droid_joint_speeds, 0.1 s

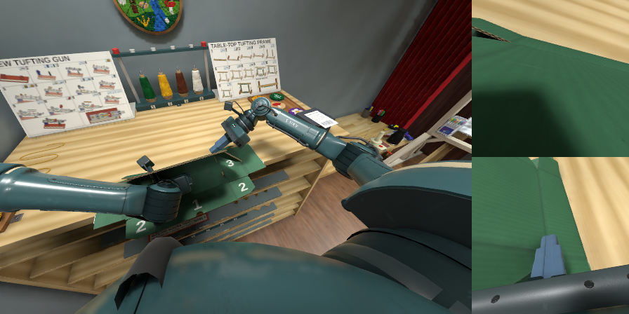R joints 49 43 -47 87 -69 72 -63, 497 -118 62, -2 84 -55, 100 1 -1, 0. L joints 93 17 -118 121 -149 87 -60, 456 47 18, 77 4 -64, 5 -100 0, 100. Torso joints 349. Base. Camera 100 -31 429, 65 -28 -71, -39 -92 0

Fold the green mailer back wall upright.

[0.00, 0.03, -0.07, 0.08, -0.13, -0.03, 0.09, 1.00, 0.00, 0.00, 0.00, -0.01, 0.00, 0.00, 0.00, 0.09, -0.001, 0.000, 0.000, 0.00]
